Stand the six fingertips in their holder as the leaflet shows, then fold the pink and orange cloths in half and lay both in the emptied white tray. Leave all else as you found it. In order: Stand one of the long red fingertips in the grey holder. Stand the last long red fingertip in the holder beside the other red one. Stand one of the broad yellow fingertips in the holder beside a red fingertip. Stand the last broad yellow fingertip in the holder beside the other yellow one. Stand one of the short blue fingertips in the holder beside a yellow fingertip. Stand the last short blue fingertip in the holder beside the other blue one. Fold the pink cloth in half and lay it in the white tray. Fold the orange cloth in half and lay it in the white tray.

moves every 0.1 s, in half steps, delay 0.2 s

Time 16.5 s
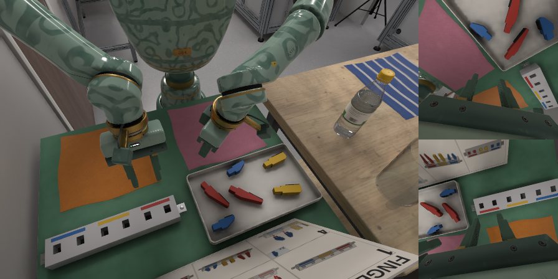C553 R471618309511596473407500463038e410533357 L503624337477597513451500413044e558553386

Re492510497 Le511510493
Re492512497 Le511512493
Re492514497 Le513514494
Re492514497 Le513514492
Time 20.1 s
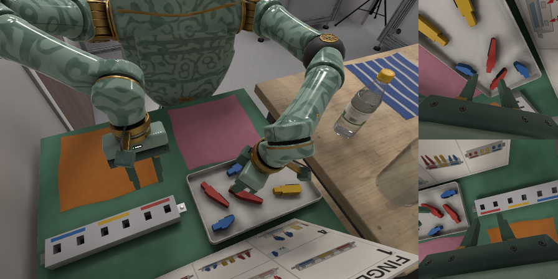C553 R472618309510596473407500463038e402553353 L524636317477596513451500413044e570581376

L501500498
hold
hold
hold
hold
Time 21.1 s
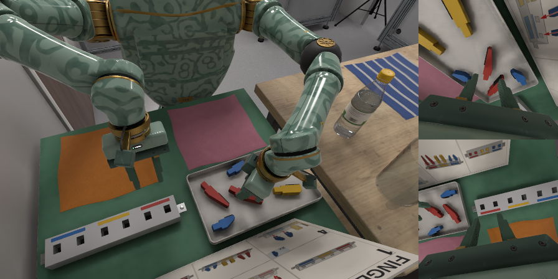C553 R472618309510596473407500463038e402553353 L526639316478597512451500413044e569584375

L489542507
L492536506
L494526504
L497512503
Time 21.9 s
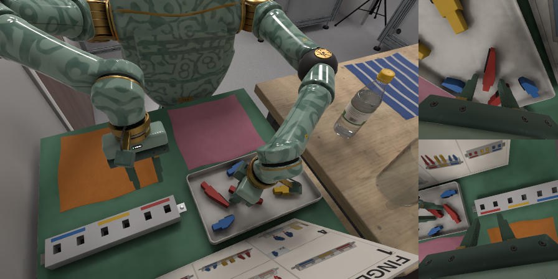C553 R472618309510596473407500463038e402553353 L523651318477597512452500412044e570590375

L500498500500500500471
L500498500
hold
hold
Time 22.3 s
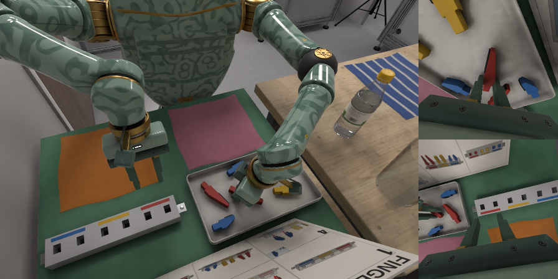C553 R472618309510596473407500463038e402553353 L523651318477597512452500412021e570590375

R506494506502498494500 L499490502
R516484516504498489500 L499478502
R538466538511500474500 L499458502499502502500
R561448558518500460500 L499444504497508503500
R572438568522498453500 L491446509489526509500
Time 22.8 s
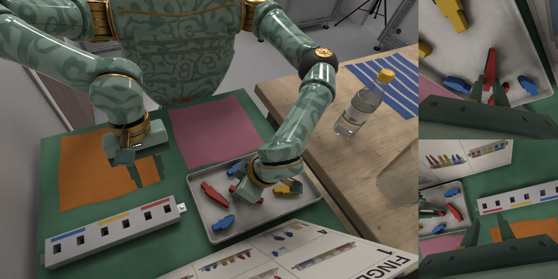C553 R474617310514596475408504462038e401553354 L523649318477597512452500412021e570589375

R572438568523498451500 L483456513478546516500
R556452554519498462500 L477468518468564521500
R535468535512498477500 L475472519461574523500
R518484516506500487500 L472474520455576521500
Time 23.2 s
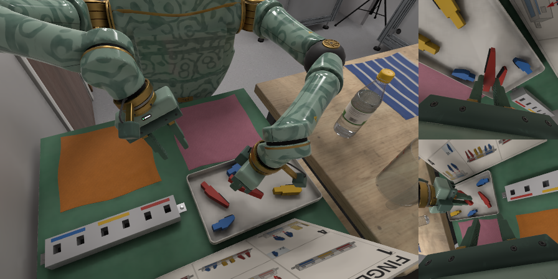C553 R488605324545589489415539465038e395555354 L521638319473596508436489424021e574586377

L470474520454574518500
L472474520450574517500
L472474520447574514500
L472474520444572511500
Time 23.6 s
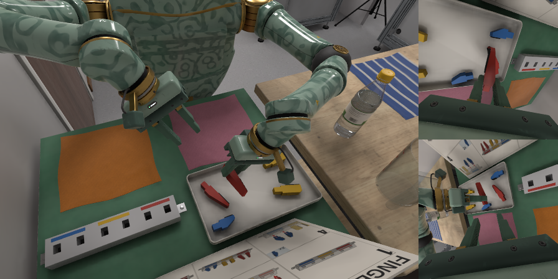C553 R493601328554584494420550467038e394556354 L515632323459591497411460478021e582592382

R499498502 L472472520442568508500
L472472520439566507500
L472474520435566504500
L474474521437562500500
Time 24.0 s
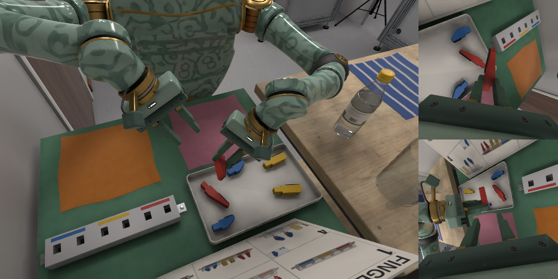C553 R493601328555584494420550467038e394556354 L509626327447584486421457544021e586601386

L477476520441554499500
L483482513456538500500
L489490507473522499500
L494494504
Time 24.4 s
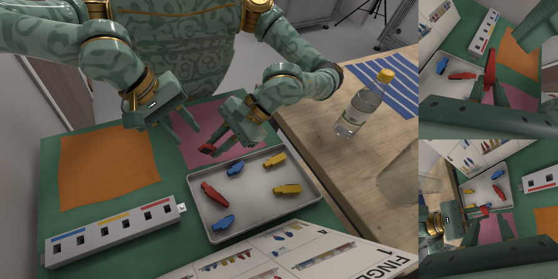C553 R493601328555584494420550467038e394556354 L503621332437574476453489588021e588609390

L497498503498502499500
hold
hold
hold
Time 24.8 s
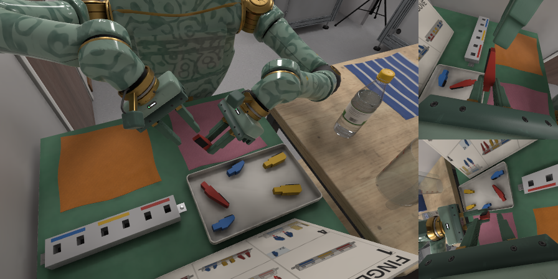C553 R493601328555584494420550467038e394556354 L502619333434571474462500593021e587612390

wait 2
R507500504
R515504507
R522516511502500501500
R525530513501498503500
R527538513
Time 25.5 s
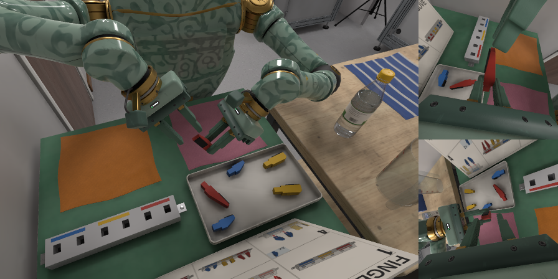C553 R494601329555584494420550467038e395556354 L502619333434571474462500593021e587612390

R523538512500500500500e517504493
R514526509
R507514504
hold
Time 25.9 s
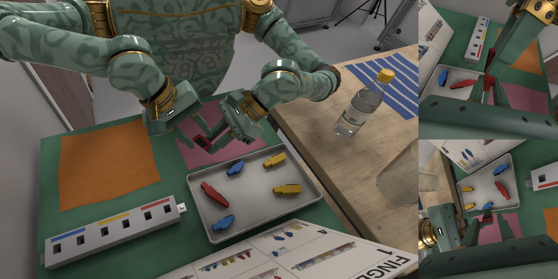C553 R500609331554584495420549467038e400557352 L502620333434571474462500593021e587612390

R499500502500500500462
hold
hold
hold
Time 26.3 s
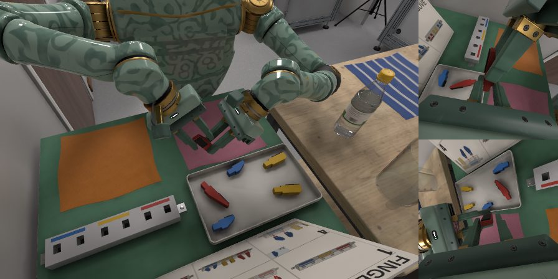C553 R501611332554584495420549467018e401558351 L502619333434571474462500593021e588612390

L499500502498500499523
hold
hold
L502498501
R499498502
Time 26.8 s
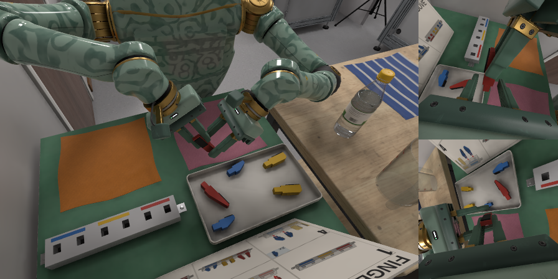C553 R501611332554584495420549467017e401558351 L502620333435571473462500593044e588612390

R496490501 L505492504
R491482497498498499500 L513486506502500501500
R480482489495488503500 L520478509506496502500
R472490478489476507500 L523478506513490500500
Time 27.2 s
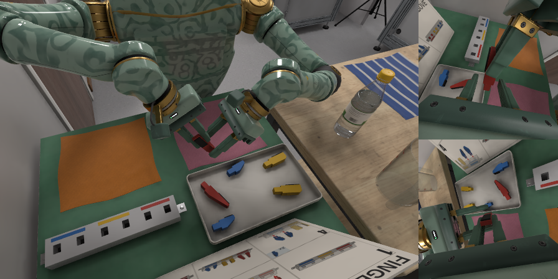C553 R500610331554584495420549467017e401557351 L502619333435571473462500593044e588612390

R459508463479454512500 L514496496532476498500
R451526452470434515500 L503518484551460498500
R445536444466422518500 L497530476561448495500
R444538441468416519500e507538485 L497534476564442492500
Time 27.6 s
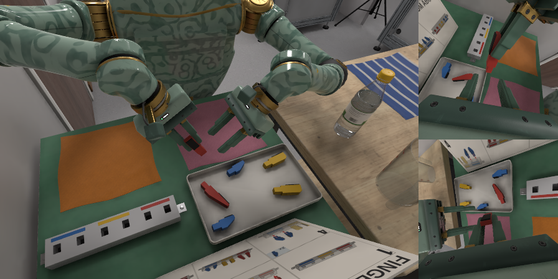C553 R494609327550586498426541447017e398561351 L506616333437574476454489588044e590606390

R443538443471414518500 L499534477563438489500
R443538443472414514500 L499534477559436486500
R443540443475414513500 L497534476557432481500
R447538444479416512500 L497534476554430478500
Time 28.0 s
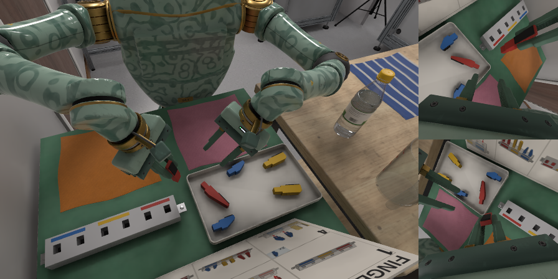C553 R482617314538592504470517406017e398571347 L506624328449586490422459547044e584596383

R459534457484434509500 L499532477550430477500
R473530472489454507500 L499532477547428473500
R485518487494476504500 L497530476542430470500
R495506496 L499528478535436470500
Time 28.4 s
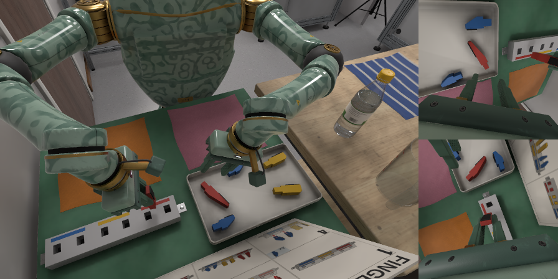C553 R471625302527596510528502404017e402579345 L506632322465594505407466484044e571587376

L499520485523450476500
L499512491511468485500
L501506496504486493500
hold
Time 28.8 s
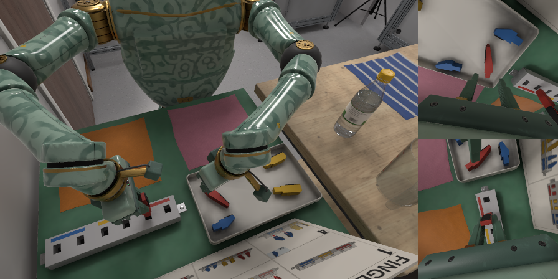C553 R469628300524597510538500407017e403581344 L506638318480597517422495437044e555583371

L499500502500500500500
hold
hold
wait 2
R498502499498498499500 L499502502
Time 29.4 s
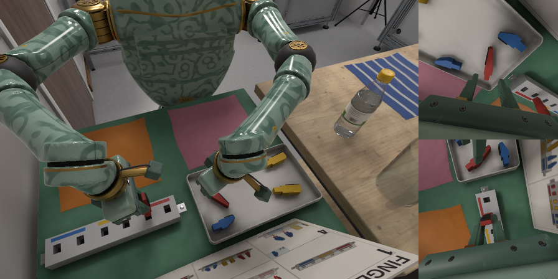C553 R469628300524597510538500407017e403581344 L506639317482597518426499432044e553583370

R497506497497498501500 L497508503
R499512497 L496520507501498498500
R500518500 L495532509
R499520502 L492540510
R499520502 L491540508
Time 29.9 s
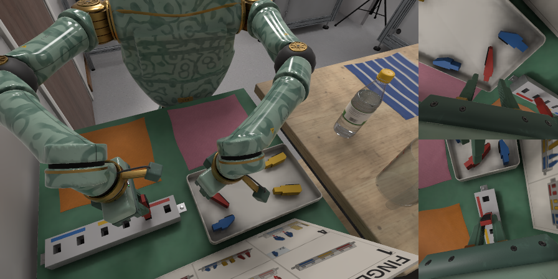C553 R469630300523597509538500408017e404582344 L506641318483597518427500432044e553584370

R499520502 L494532506
R499518502 L496518505
R499510502 L499508504
R499504502
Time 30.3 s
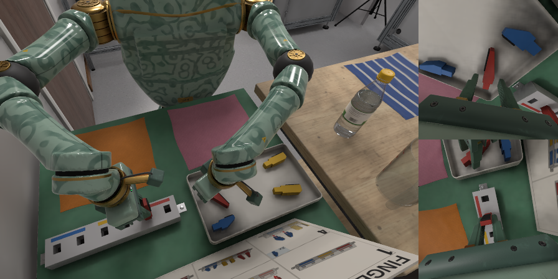C553 R469634299523597509538500408017e403585344 L504650319483597519427500432044e553589370

hold
hold
L499498502502500501460
L499498502502500501460
L500500500500500500462
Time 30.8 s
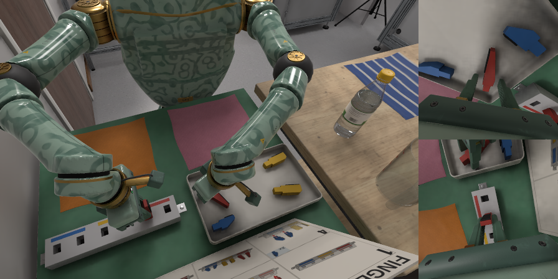C553 R469636300523597509538499408017e403586344 L504651319483597519427500432044e553589370

L500500500
hold
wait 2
R500502500500500500521
hold
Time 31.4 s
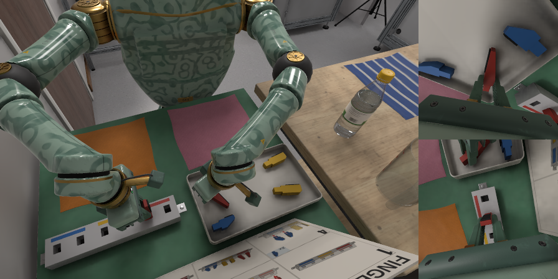C553 R469636300523597509538499408017e403586344 L504651320483597519427500432021e553590370

hold
hold
R501498503 L500498500
R501492503 L499490502
R499480502 L499480502
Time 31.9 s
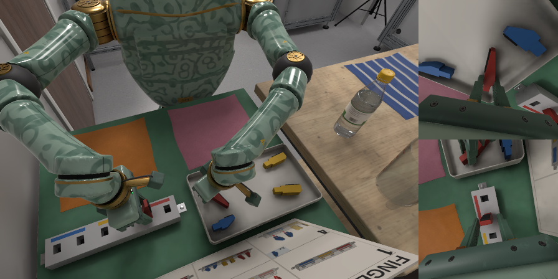C553 R469636299523597509538499408038e403586344 L504651319483597519427500432021e553589370

R499456502e504472499 L499460502497502501500
R501436503500498500500e508460501 L499444504496508505500
R509430511499488496500e506466502 L499444508492526512500
R517436525497474491500e499474504 L500456513487546521500
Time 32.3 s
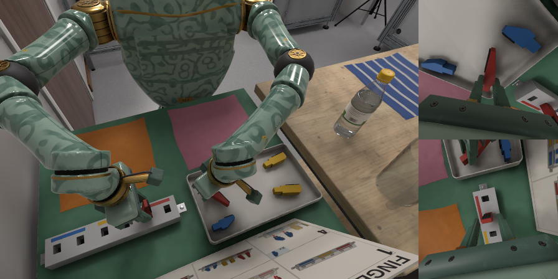C553 R469632299523597509538499408038e403583344 L504646319482597518427500432021e554587370

R532444544495452484500 L499468515478564528500
R544448563491432476500 L499474516470574534500
R553454575487420470500 L498474518465576535500
R556452578484418467500 L496474520463576534500
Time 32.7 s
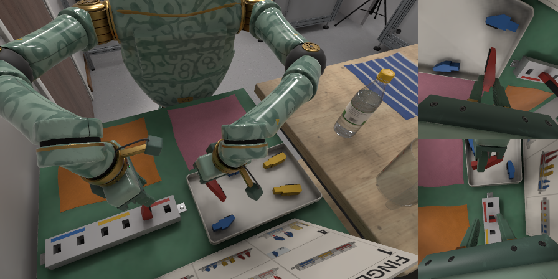C553 R473618305528595512556494418038e403577345 L503636321474595515410482460021e561586372

R556452580480418464500 L496474520460576531500
R553454576479422461500 L498474518454574529500
R544462563484438467500 L498474518451572528500
R534472545487456477500 L498474518449570527500
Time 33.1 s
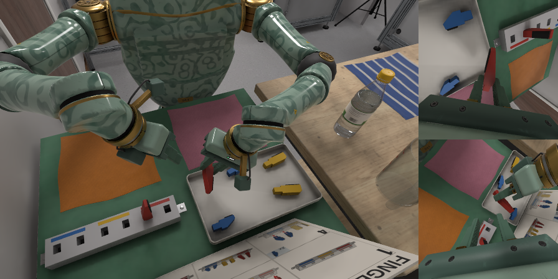C553 R484607321540589521589468467038e403581344 L502631325457590510413456523021e571594376

R519484525492474485500 L498474518445568526500
R507492511 L498474518443566525500
L498474518442562523500
R499500502500500500500 L499476516443556519500
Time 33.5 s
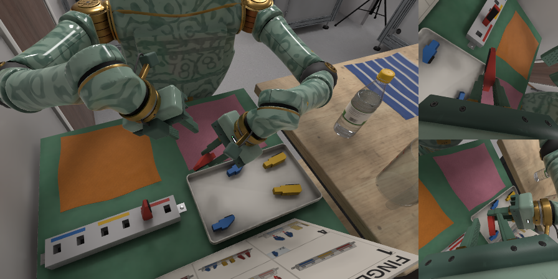C553 R492601331547584527587450503038e405585343 L502625329442582503451462578021e578604381

L498482512455540515500
L497488508472524508500
L499494504488512504500
hold
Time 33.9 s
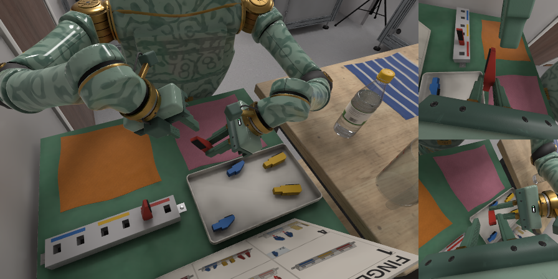C553 R492601332548584527586450504038e405585343 L502620332431572498491495599021e580613385

hold
hold
hold
hold
hold
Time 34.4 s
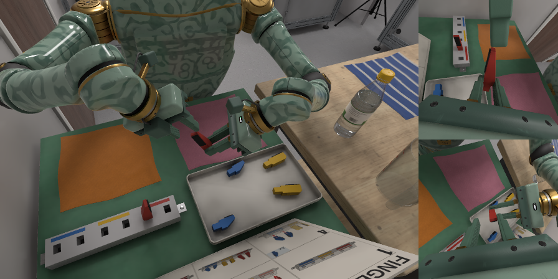C553 R492601332548584528586450504038e405585343 L502620332429571498496500600021e580614385

R506500502
R515504501499500502500
R525516502499502502500
R531528502499502502500
R529538501
R525536502
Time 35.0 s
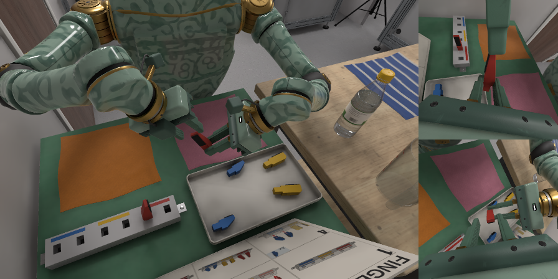C553 R495603332547584527587450503038e408585343 L502620332429571498496500600021e580614385

R516526503
R508512503
R502504501
R500500500500500500462
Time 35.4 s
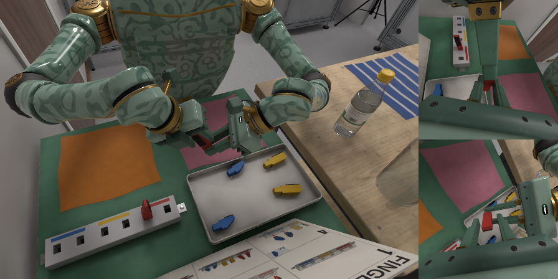C553 R500610332546584527587451503038e412590342 L502620332429571498496500600021e580614385

hold
hold
hold
L499498502498500499523
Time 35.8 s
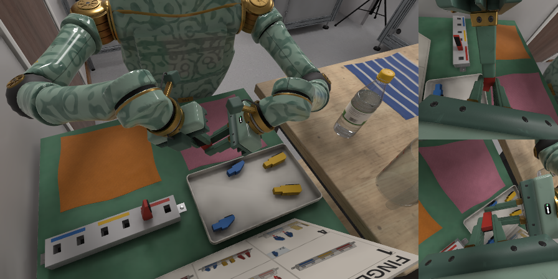C553 R501611332546584527587451503017e412590342 L502620332429571498496500600021e580614385

hold
hold
hold
R499498502
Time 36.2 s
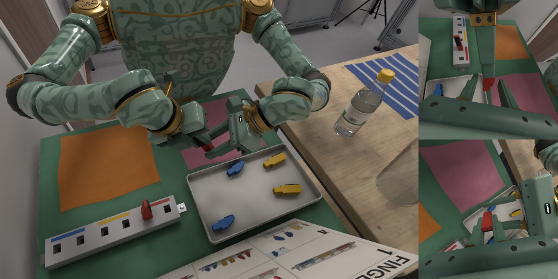C553 R501611332547584527587451503017e412590342 L502619333429571497496500600044e580614385

R495490503 L506492502
R489482501499502502500 L516486503
R482480492503512505500 L530482504502498494500
R473482480508524513500 L546486507506496487500
R465494461516544522500 L570514513511488472500
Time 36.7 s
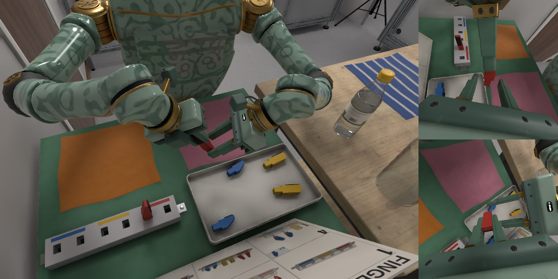C553 R499609331546585526588452501017e411589342 L504618333430571497496500600044e581613386

R459506444519564532500e490454505 L589542519516480457500
R458512437522576535500e494454506 L604558522518472447500
R454514434520582534500e500456506 L614564523518468441500
R453516434516584533500 L614564525514466439500
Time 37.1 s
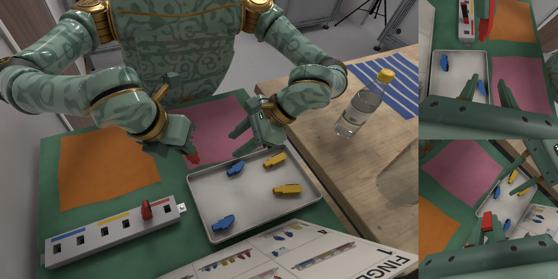C553 R491609322539590521588471462017e409581343 L521623336449586498483493598044e589605389

R456520437513580532500 L608558523511468442500
R464538450509566524500 L585544518506474456500
R474554464505548516500 L557528513504482470500
R485560480501526509500 L527512507501492484500
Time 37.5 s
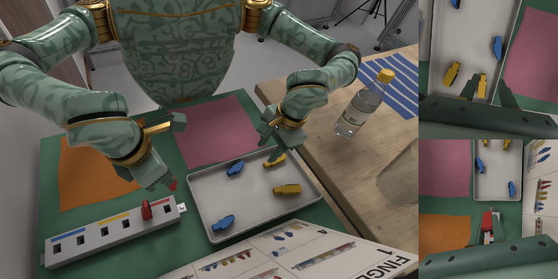C553 R482613308527595512553496415017e410574344 L545636340490599499458497591044e596598395

R496556494 L508502503500498494500
R499540502
R499520502500500500500
R499506502
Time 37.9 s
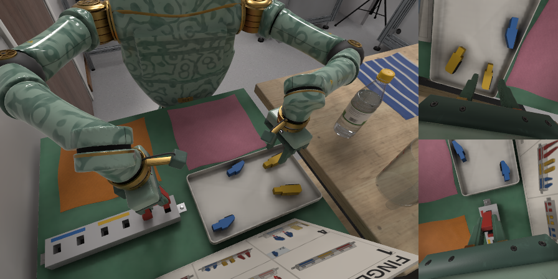C553 R479626304524597510538500407017e410578343 L550639342500600499452501588044e598596396

hold
L500500500
hold
hold
hold
